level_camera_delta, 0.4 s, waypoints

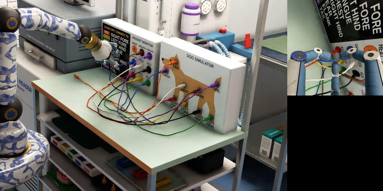R -94 711 1983, 48 64 60, 87 -44 -24, 22, tips 0 -19 133, 17 9 133, -16 10 133. Base. Camera 842, 2 40 92, 100 -5 0

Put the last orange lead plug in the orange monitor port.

R423513524485452503500t500500499i499500500m500500500 B500500500
